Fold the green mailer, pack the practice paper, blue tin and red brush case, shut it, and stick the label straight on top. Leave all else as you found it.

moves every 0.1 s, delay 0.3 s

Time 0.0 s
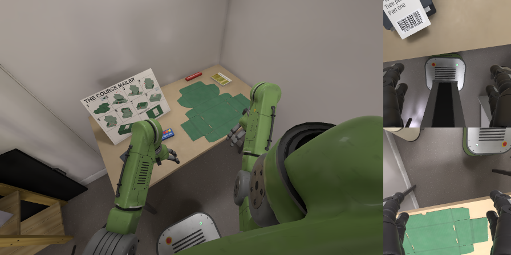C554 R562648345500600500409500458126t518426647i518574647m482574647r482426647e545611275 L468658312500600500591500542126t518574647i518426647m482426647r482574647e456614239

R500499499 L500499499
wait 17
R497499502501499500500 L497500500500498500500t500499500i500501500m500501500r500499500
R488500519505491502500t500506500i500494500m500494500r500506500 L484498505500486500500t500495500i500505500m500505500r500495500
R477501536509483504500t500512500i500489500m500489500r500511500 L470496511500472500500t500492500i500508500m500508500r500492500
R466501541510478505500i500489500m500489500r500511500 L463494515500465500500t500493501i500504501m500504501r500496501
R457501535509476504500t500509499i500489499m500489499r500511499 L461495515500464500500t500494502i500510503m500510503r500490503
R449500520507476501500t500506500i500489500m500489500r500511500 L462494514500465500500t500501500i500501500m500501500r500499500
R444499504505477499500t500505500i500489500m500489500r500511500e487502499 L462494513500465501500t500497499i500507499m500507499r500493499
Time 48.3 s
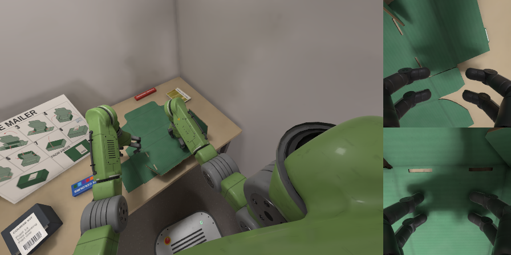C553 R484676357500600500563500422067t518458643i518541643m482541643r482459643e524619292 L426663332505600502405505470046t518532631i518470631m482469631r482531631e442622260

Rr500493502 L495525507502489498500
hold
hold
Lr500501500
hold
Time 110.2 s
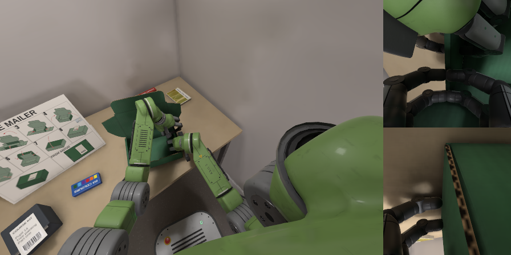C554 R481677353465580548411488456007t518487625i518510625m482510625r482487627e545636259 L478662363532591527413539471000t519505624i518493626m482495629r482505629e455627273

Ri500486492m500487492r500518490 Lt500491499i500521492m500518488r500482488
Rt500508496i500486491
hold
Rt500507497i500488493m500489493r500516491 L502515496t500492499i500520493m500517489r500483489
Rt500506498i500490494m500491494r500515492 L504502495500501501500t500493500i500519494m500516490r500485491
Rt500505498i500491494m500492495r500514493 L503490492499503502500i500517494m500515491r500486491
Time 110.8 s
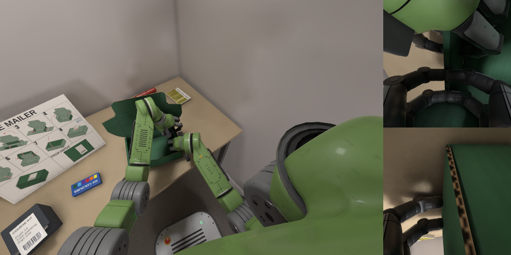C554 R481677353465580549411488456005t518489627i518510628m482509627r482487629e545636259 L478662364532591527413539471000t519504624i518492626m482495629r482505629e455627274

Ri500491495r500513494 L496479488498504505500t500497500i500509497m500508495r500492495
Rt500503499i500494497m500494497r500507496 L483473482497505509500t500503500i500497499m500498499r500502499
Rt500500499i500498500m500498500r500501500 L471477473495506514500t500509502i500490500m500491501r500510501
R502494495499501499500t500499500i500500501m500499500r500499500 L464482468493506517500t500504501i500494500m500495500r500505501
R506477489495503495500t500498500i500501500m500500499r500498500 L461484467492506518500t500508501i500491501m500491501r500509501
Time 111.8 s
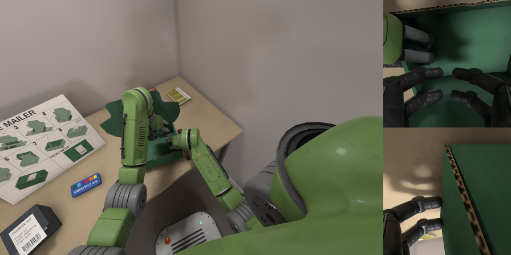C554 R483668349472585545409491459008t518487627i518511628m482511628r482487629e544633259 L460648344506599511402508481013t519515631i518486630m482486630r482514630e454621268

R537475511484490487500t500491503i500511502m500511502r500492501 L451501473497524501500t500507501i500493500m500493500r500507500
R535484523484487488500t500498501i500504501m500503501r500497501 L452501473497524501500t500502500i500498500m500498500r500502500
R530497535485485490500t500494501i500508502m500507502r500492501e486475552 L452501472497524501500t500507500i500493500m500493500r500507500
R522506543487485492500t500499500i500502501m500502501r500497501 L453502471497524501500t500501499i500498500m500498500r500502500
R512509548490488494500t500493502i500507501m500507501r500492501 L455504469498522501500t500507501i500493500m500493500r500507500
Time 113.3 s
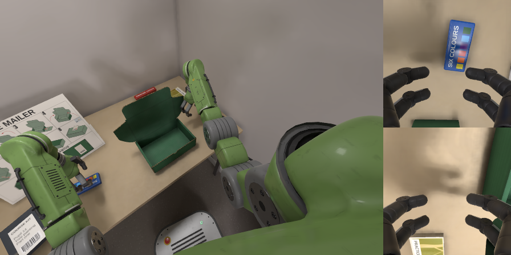C554 R502656394500600499427499432057t518464636i518537637m482537637r482463638e524601321 L391653293501600500441500580050t519533632i518467633m482467633r482533633e439612236

Rt500481500i500518500m500518500r500479501 Lt500503501r500500501
Rt500487501i500515500m500516500r500485500 Lt500501499
hold
Rt500496500
L500499499
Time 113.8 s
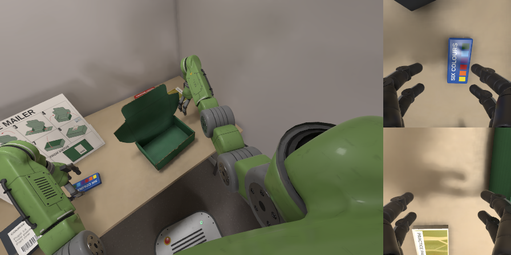C554 R500656400500600500427500432109t518438647i518563647m482562647r482436647e523598326 L387654288500600501446500584075t519545647i518454646m482455647r482546647e439612235

R501499499 L500499499
hold
hold
hold
R517500507 L515497506501487500500t500498500i500502500m500502500r500498500
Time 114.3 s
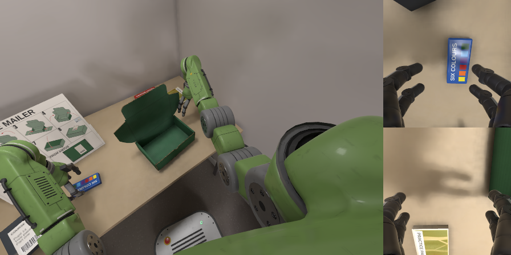C554 R500657400500600500427500432126t518428647i518572647m482572647r482428647e523598326 L387654288500600500446500584075t519545646i518454646m482455647r482546647e439612235

R531500514 L530495514502473500500t500495500i500506500m500506500r500494500
R526499511 L538494517503467500500t500487499i500517499m500517499r500483499
L538494518503467500500t500496494i500504495m500504495r500496495
L537494517503467500500t500499493i500501493m500501493r500499493
L536494517503467500500t500502493i500497493m500496493r500504493e509503500
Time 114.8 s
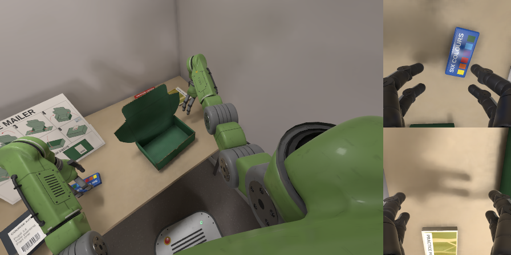C554 R508657404500600500426500432126t518428647i518572647m482572647r482428647e526597328 L395652293499600502427498569069t519542646i518458646m482458647r482542647e441613235

L536494517503467500500t500499494i500500493m500500493r500500493e508498500
R500499499 L537494518503466499500t500497501i500505500m500504500r500495500e507498502
L538496519504466499500t500501502i500501498m500501498r500499498e506500505
L538497520504467499500t500498497i500504493m500504493r500496493e506501508
Re500499501 L539501523504467499500i500502493m500502493r500498493e506502513
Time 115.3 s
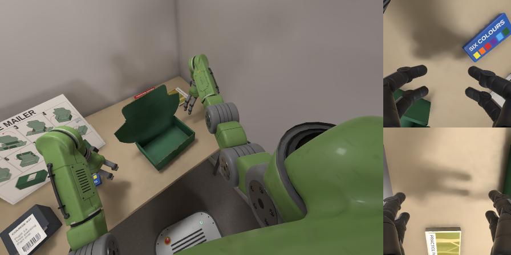C554 R508657405500600500427500432126t518428647i518572647m482572647r482428647e527597329 L414650303495600506401494515057t519537637i518464637m482464638r482536638e446617234

Re500497501 L540505527504467499500t500496492i500503494m500503494r500497494e506503517
L540509530504469499500t500497495i500504498m500504498r500496498
L539513530504472498500t500495497i500504499r500496499
L534519527504476498500t500492499i500505500m500505500r500495500
L527524522504480498500t500495500i500505500m500505500r500495500
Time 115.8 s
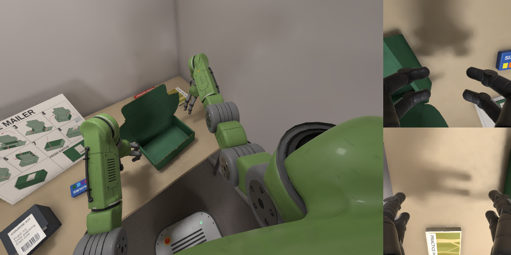C554 R508657405500600500427500432126t518428647i518572647m482572647r482428647e526596329 L434650316491599508411495456049t519533633i518469631m482468631r482532631e450617239

L514530512503489499500t500493500i500505500m500505500r500495500
L504534503502496499500t500495500i500505500m500505500r500495500
L499533499t500491500i500505500m500505500r500495500e499513492
Re499496502 L498527498t500492500i500505500m500505500r500495500e499510494
Re499500502 L498516498t500493500i500505500m500505500r500495500e499505497
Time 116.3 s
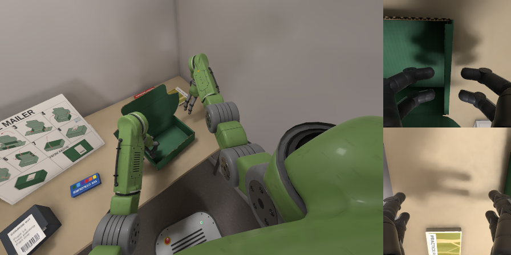C554 R508657404500600500427500432126t518428647i518572647m482572647r482428647e526596329 L447663327489599509430499428034t519525631i518475630m482475631r482525631e453625248

Lt499500500i500505500m500505500r500495500
Lt499500500i500505500m500505500r500495500
L500499499t500499500i500504500m500504500r500496500
Lt500501499i500502499m500502499r500498499
Lt500496497i500507496m500508496r500492496
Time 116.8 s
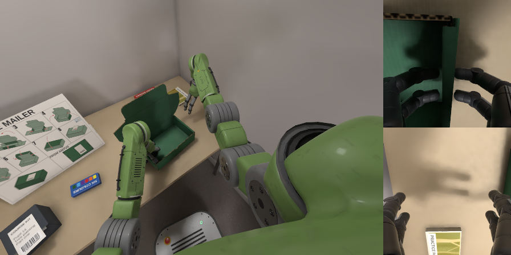C554 R508657405500600500427500432126t518428647i518572647m482572647r482428647e526596329 L447672327490599509431500428018t518516631i518483630m482482631r482518631e453629246

Lt500499500i500501500m500501500r500499500
Lt500498499i500503499m500503499r500497499
Lt500496498i500506497m500506497r500494497
Lt500498500i500501501m500501501r500501501
Lt500500501i500500501m500500501r500499501
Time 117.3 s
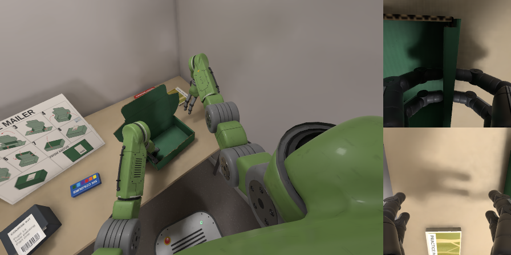C554 R508657404500600500427500432126t518428647i518572647m482572647r482428647e526596329 L447672327490599510430500428011t518514630i518488629m482488629r482512629e453629246

Lt500497499i500506498m500506497r500493497
Lt500492496i500513493m500513492r500486492
Lt500490494i500515490m500516490r500484490
Lt500491494i500515490m500516490r500483489
L499500499500501500500
L492500498500504500500
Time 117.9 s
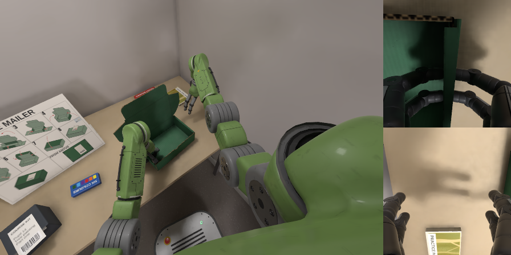C554 R508657404500600500427500432126t518428647i518572647m482572647r482428647e526596329 L447672327490599510431500428006t518511629i518490629m482490629r482511629e453629246

L485501498500507500500
L482501498500508500500
L481501498500508500500
L481501498500509500500
L482501498500509501500
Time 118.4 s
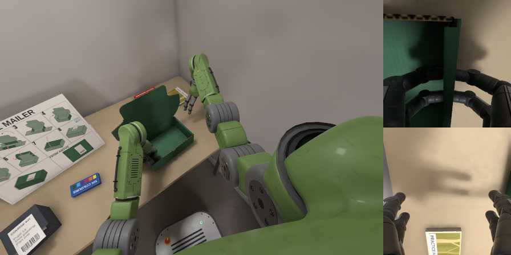C554 R508657404500600500427500432126t518428647i518572647m482572647r482428647e526596329 L443672327491599511426500433005t518511629i518490629m482490629r482511629e452629246

L483501498500508500500
L483501499500508500500
L482501499500509500500
L482501499500509500500
L483501499500509501500
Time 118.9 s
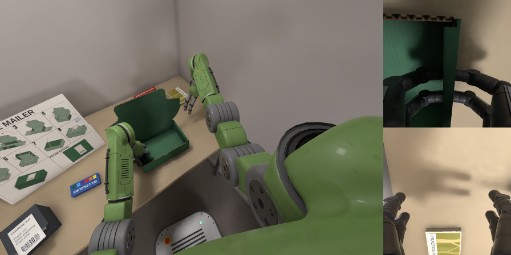C554 R508657405500600500427500432126t518428647i518572647m482572647r482428647e526596329 L434672327493599512416501445005t518511628i518490629m482490629r482511629e450629245

L484501500500509501500
L485501500500509500500
L486501500500508500500
L491501499
L496501499
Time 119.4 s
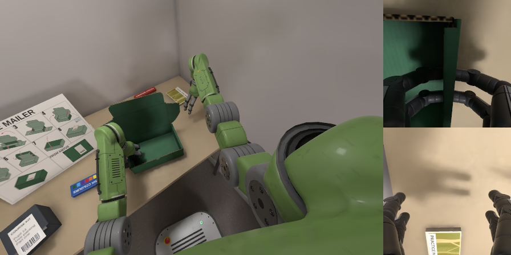C554 R508657405500600500427500432126t518428647i518572647m482572647r482428647e526596329 L426672327494599513408500460005t518511628i518490629m482490629r482511629e447628246

hold
hold
L500501499500500500500
hold
hold
R499498498
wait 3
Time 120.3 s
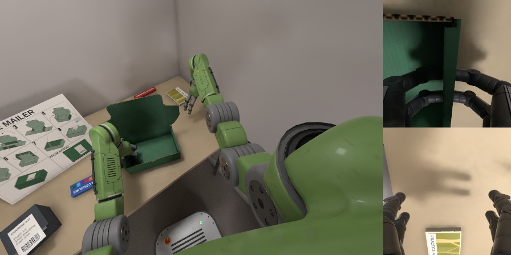C554 R508657405500600500427500432126t518428647i518572647m482572647r482428647e526596329 L423672327495599513406500465005t518511628i518490629m482490629r482511629e446628246

L500500499
hold
hold
hold
L500499499
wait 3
Lt500494497i500512493m500512494r500487493
Lt500498499i500504498m500504498r500496498
Lt500501500i500499500m500499500r500501500
Lt500502500
L500500499t500502500i500498500m500498500r500502500
Lt500502500i500498500m500498500r500502500
Lt500506500i500492500m500493500r500507500
Lt500510502i500486501m500487501r500511501
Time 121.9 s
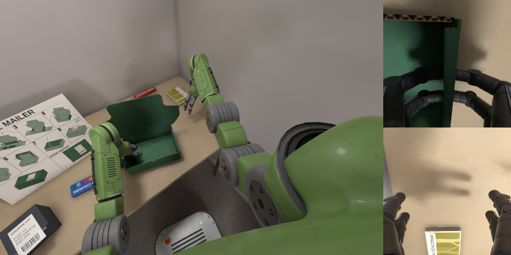C554 R508657404500600500427500432126t518428647i518572647m482572647r482428647e526596329 L423672327495599513406500465008t518513629i518489629m482489629r482512630e446628246

Li500489501m500490501r500509501
Li500494501
hold
Lr500501500
hold
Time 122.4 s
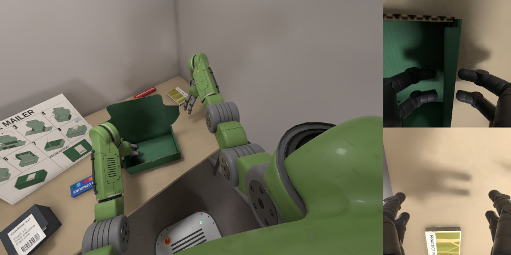C554 R508657404500600500427500432126t518428647i518572647m482572647r482428647e527596329 L423672327495599513406500465030t518523631i518477630m482478630r482522630e446628246

hold
L500497499t501501499i500498500m500498500r500502500
L500488499
L500479499t500503500i500497500m500497500r500503500
L500474499
R497499496 L499471498499501500500t500503500i500497500m500497500r500503500
R482499489500501500500 L497464497499503500500t500503500i500497500m500496500r500504500
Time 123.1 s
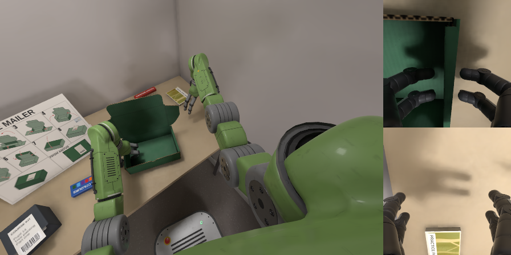C554 R508657404500600500427500432126t518428647i518572647m482572647r482428647e527596329 L423669327495599514406500465034t519524630i518475630m482475630r482525630e446627246

R470499484 L493461494499507500500m500498500r500502500
R477499487 L485472488497515500500t500504500i500496500m500496500r500504500
L477486483495522500500t500502500i500498500m500498500r500502500
R499499498 L472493480494527500500t500505503i500495503m500495503r500505503
L471494479494529501500t500502500i500498500m500498500r500502500
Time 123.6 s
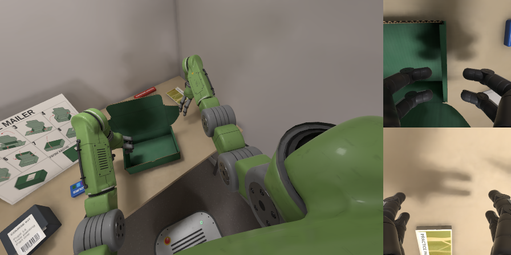C554 R500657400500600500426500433126t518428647i518572647m482572647r482428647e523598326 L421652325496599513404500472042t518529631i518471630m482471630r482529631e444620248

L470495477495530501500t500505505i500495506m500494506r500505506
L470496475495531501500t500502503i500496504m500496504r500504504
L470498472496531501500t500506508i500494508m500494508r500506508e492491493
L472502468496531501500t500501502i500499502m500499502r500501502e494499491
L473506464498531501500t500505507i500495508m500495508r500505508e496506485
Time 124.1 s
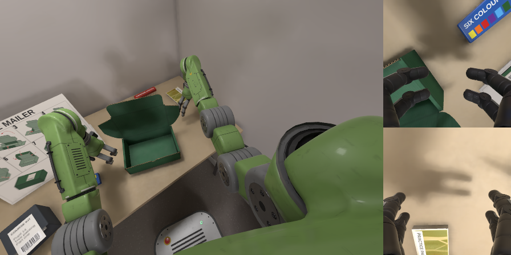C554 R499656400500600500426500433126t518428647i518572647m482572647r482428647e523598326 L406649314500600505403499523053t518534634i518466634m482465634r482534634e440611246

Re499499501 L474509460499531500500t500501502i500499501m500499501r500501501e498509483
Re499498501 L474511458499532500500t500506507i500494507m500494507r500506507e500511482
L477510462499529501500t500506505i500495505m500495505r500505505e501507484
L487506476499517501500e501503491
hold
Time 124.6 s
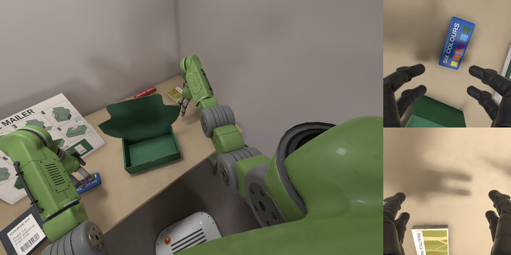C554 R500656400500600500426500433126t518428647i518572647m482572647r482428647e523598326 L392651296501600501430500571064t518539641i518460641m482460641r482540642e438610239

hold
L501500500500500500500
hold
hold
hold
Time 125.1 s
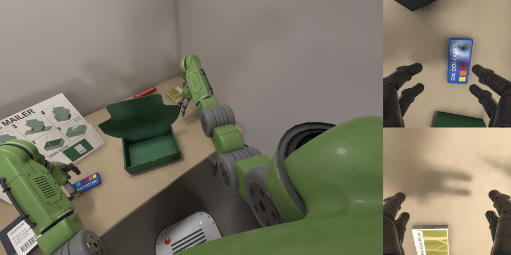C554 R499656400500600500426500433126t518428647i518572647m482572647r482428647e523597326 L387653288500600500446500584076t518546646i518454647m482454647r482546647e439612235

hold
L501499499
R501500499
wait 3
B501500500
B507500500
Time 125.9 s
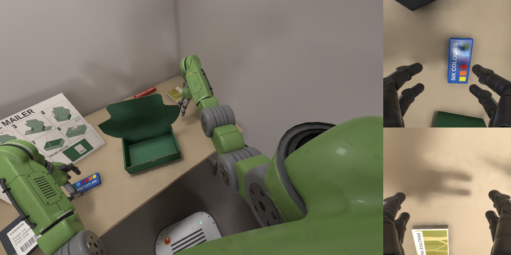C554 R500656400500600500426500433126t518428647i518572647m482572647r482428647e523597326 L387653288500600500447500585076t518546646i518454647m482454647r482546647e439612235

L500499499 B518499500
B530499500
B539498500
R499503503 B545498500
B548498500
B548498500
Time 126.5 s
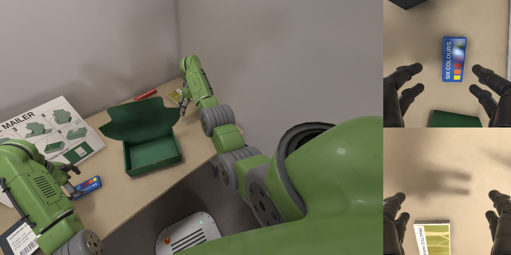C553 R499655401499600501426500433126t518428647i518572647m482572647r482428647e522597329 L386652289500600501446499584076t518546646i518454647m482454647r482546647e437612237

B544498500
B536499500
B526499500
B514499500
hold
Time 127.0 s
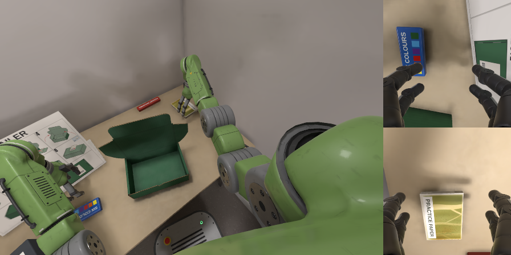C554 R500656399500600500426500433126t518428647i518572647m482572647r482428647e523597325 L387653288500600500447500585076t518546646i518454647m482454647r482546647e439611234

hold
hold
hold
hold
hold
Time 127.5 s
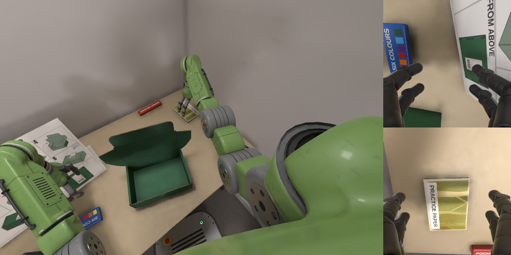C554 R500655399500600500426500433126t518428647i518572647m482572647r482428647e523597325 L387652287500600500447500584076t518546646i518454647m482454647r482546647e439611234

hold
hold
hold
R500519499
R498539501
